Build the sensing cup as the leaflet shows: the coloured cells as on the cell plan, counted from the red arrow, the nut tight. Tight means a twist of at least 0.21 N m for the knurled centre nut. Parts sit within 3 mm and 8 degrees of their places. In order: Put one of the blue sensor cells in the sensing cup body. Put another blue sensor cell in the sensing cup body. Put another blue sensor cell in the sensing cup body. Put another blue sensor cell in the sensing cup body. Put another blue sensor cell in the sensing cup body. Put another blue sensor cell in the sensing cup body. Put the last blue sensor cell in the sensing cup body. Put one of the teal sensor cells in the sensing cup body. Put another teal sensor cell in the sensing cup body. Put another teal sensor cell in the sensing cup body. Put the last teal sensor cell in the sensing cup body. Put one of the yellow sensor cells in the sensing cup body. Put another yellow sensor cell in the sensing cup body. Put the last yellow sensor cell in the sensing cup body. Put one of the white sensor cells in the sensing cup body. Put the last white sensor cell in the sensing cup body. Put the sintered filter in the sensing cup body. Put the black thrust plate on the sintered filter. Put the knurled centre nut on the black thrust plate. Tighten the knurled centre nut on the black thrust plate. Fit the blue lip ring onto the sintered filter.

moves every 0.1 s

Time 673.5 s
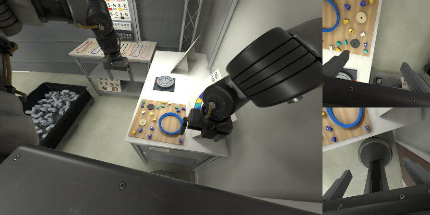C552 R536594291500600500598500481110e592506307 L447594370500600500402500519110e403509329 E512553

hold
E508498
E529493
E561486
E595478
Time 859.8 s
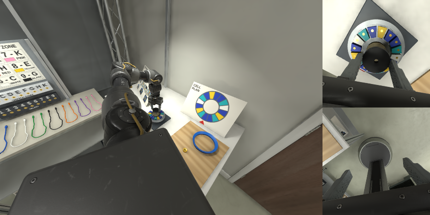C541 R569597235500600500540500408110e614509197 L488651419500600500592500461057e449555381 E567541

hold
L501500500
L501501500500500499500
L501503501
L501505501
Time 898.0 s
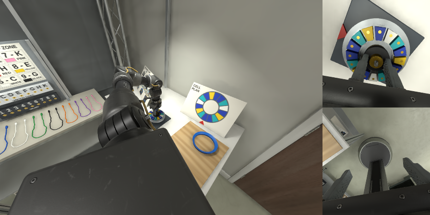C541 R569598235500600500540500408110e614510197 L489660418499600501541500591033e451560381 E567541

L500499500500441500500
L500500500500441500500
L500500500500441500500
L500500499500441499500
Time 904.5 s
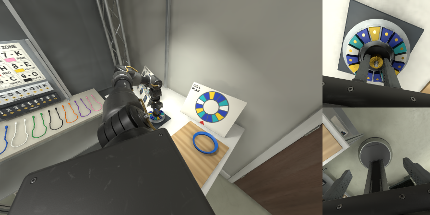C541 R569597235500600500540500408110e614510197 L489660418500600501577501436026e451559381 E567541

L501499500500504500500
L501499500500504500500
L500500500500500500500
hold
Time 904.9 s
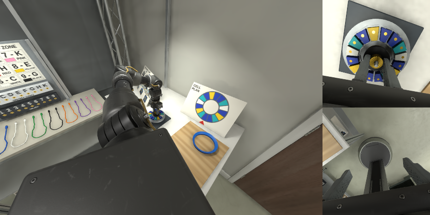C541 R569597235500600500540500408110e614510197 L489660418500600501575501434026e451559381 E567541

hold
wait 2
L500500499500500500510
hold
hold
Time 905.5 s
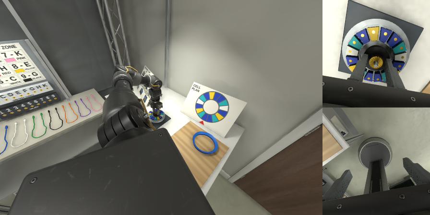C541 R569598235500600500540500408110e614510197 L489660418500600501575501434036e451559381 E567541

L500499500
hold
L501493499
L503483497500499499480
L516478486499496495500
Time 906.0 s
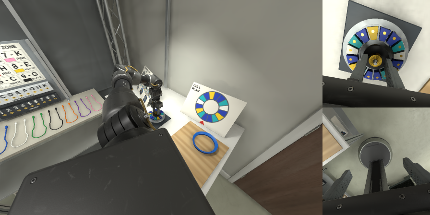C541 R569598235500600500540500408110e614510197 L489659418500600501575501434036e450558381 E567541

L534482471497492489500
L548493456495489484500
L555502450494488482500
L557507448493487481500
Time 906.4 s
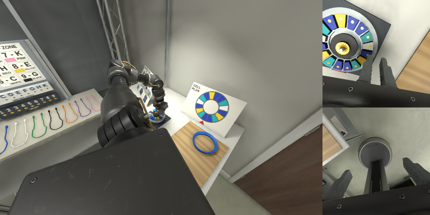C541 R569598235500600500540500408110e614510198 L505653404518598498582484445016e447552380 E567541

L558509448491487481500
L558508448490487480500
L558508448490488481500
L557508448490488481500
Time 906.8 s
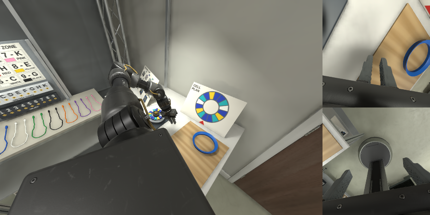C541 R569598235500600500540500408110e614510197 L527657385542590492583458462016e449556380 E567541

L558508447489488481500
L554509451489489482500
L550511455489491484500
L536515468492493488500
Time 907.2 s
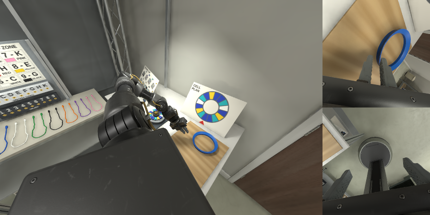C541 R569598235500600500540500408110e614510197 L548660366563577488574436481016e454570380 E567541

L520518482495496493500
L507516494
hold
hold
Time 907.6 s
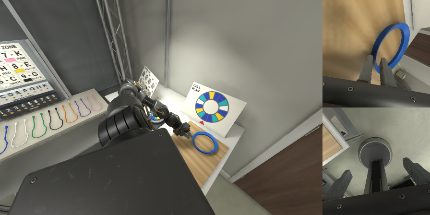C541 R569598235500600500540500408110e614510197 L553665362568572487571431487016e456577379 E567541

hold
hold
L506506498
L512512497
L516516496e515518498
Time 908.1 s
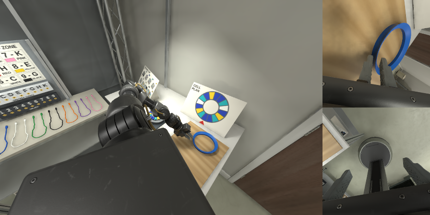C541 R569598235500600500540500408110e614510197 L556668361568572487571431486016e458580379 E567541

L514514497
L509508498
hold
hold
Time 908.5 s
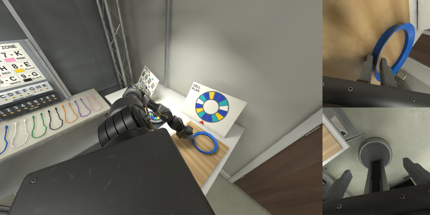C541 R569597235500600500540500408110e614510197 L559671361568572487571431486016e461584378 E567541

L500499499500500500484
hold
L500500500
hold
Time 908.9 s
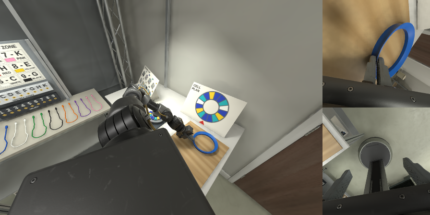C541 R569597235500600500540500408110e614510197 L559671360568572487571431486005e461584378 E567541

hold
hold
L500499500
L500491500
L499481501
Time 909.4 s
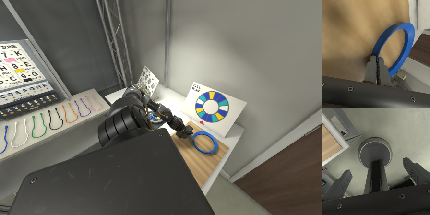C541 R569597235500600500540500408110e614510197 L559670360568572487571431486004e461583378 E567541

L497466503
L491459505
L480460512500498499500
L468468519500497499500
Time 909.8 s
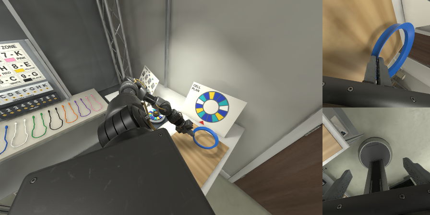C541 R569597235500600500540500408110e614510197 L555657363568572488571431487004e456572381 E567541

L459480525500497499500
L456488528500497500500
L454493529500497500500
L454494529500496500500
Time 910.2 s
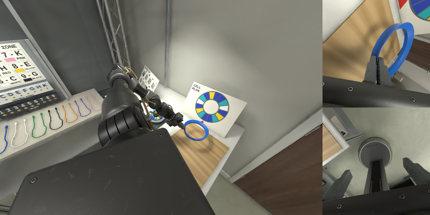C541 R569597235500600500540500408110e614510197 L539651373568572491572431490004e447555380 E567541

L454495529500496499500
L455495529500496500500
L454496530500496500500
L454496529500496500500
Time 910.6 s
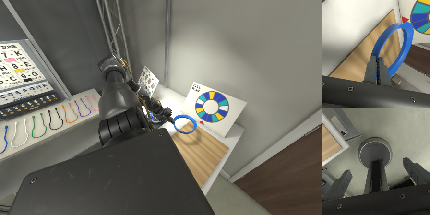C541 R569597235500600500540500408110e614510197 L523649383569572494572431493004e443543378 E567541

L454497529500496500500
L454497529500496500500
L454498529500496500500
L454498529500496500500
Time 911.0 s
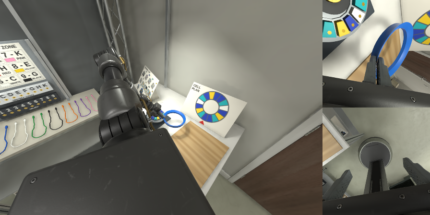C541 R569597235500600500540500408110e614510197 L503648395569572497572431498004e441538377 E567541

L454499529500496500500
L454499529500496499500
L454500529501496499500
L455500529501496500500
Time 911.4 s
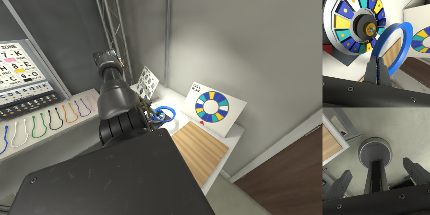C541 R569597235500600500540500408110e614510197 L485647406570572501572430502004e440540376 E567541

L455501529500496500500
L459504527500496500500
L471513519
L485522510
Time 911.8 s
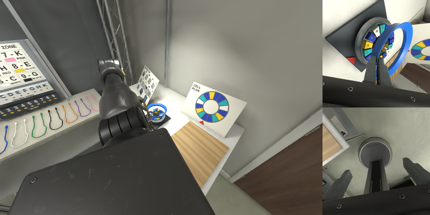C541 R569597235500600500540500408110e614510197 L469649416569572504572431505004e440550377 E567541

L495524503
L499519500
L501510499
hold
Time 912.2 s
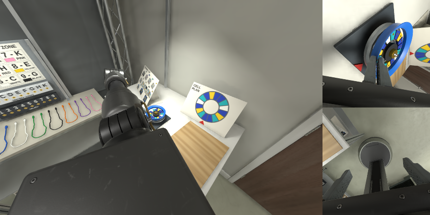C541 R569597235500600500540500408110e614510197 L468656417569572504572431505004e441560377 E567541

hold
hold
hold
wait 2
L502499500
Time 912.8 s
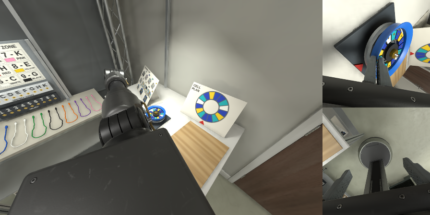C541 R569597235500600500540500408110e614510197 L468657417569572504572431505004e441560377 E567541

L504500500501499502500
L506500499
L505501498500500502500
L502503498
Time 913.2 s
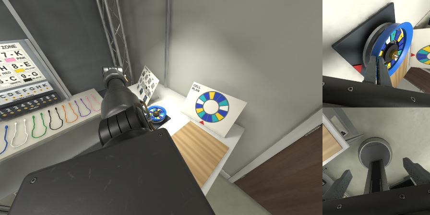C541 R569597235500600500540500408110e614510197 L470657417567574505574433505004e441556377 E567541

L500503499500501501500
L497503499
L497502500500500499500
L498504500
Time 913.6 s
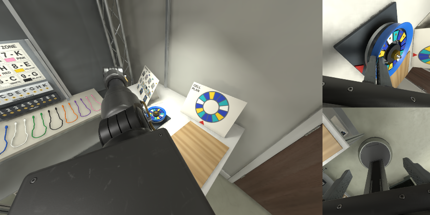C541 R569597235500600500540500408110e614510197 L469659417567574505574433505004e441558377 E567541

L500505499500500498500
L500506499500500498500
L500506500
L500506500500500498500
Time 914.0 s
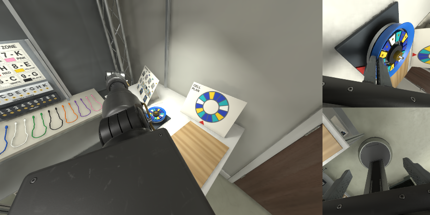C541 R569597235500600500540500408110e614510197 L469661417568573505573431505004e442563377 E567541

hold
L501503499
hold
hold
L500500500
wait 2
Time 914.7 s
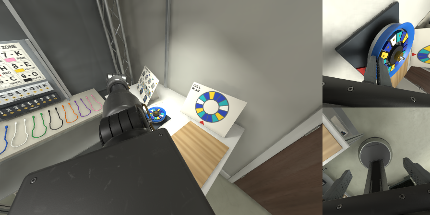C541 R569597235500600500540500408110e614510197 L469661417569572505572430505004e442566377 E567541

hold
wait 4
L500500500500500500510
L500500500500500500509
hold
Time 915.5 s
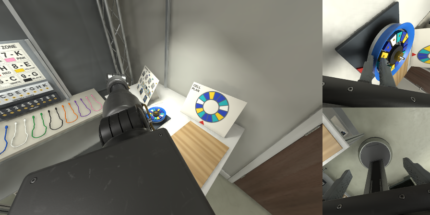C541 R569597235500600500540500408110e614510197 L469661417569572505572430505014e442566377 E567541

hold
hold
L496495499
L490490498
L483481498500500501500
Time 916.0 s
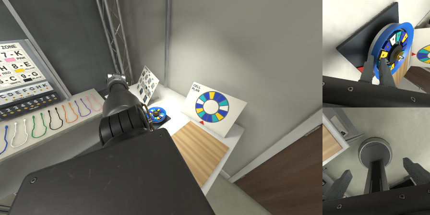C541 R569597235500600500540500408110e614510197 L467660417569572505572430505013e442565377 E567541

L479474498500500503540
L478463500500499509540
L480453500499500515540
L485449497499500517533
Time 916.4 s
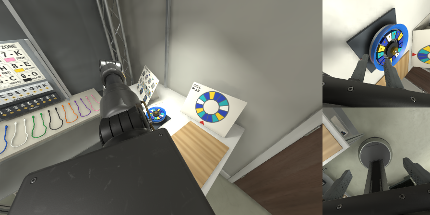C541 R569597235500600500540500408110e614510197 L460650416564577506577436506034e439545376 E567541

L489453496498501517500
L492464497499501514500
L494476500499501510500
L496489501
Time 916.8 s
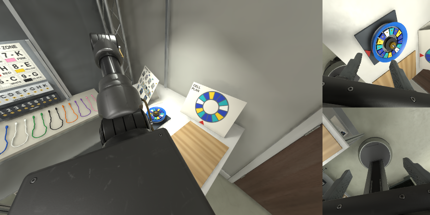C541 R569597235500600500540500408110e614510198 L455632416546589504589454506060e443522374 E567541

L498496501499500502500
hold
hold
hold
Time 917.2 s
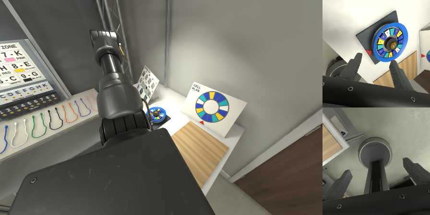C541 R569597235500600500540500408110e614510197 L455631416544589503589455506060e445521373 E567541

hold
hold
hold
hold
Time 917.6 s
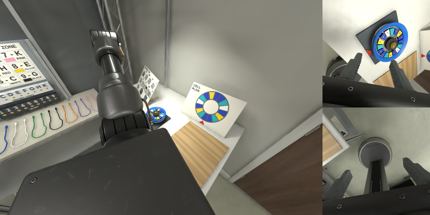C541 R569597235500600500540500408110e614510197 L455631416544590503589455506060e444521373 E567541

hold
hold
hold
hold
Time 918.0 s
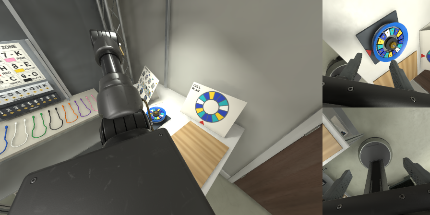C541 R569597235500600500540500408110e614510197 L455631416544590503589455506060e444521373 E567541

hold
hold
hold
hold
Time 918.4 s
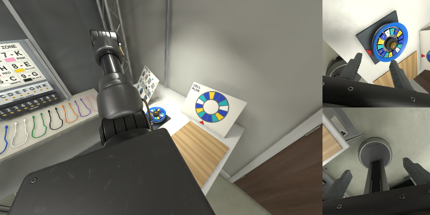C541 R569597235500600500540500408110e614510197 L455631416544590503589455506060e444521373 E567541

done
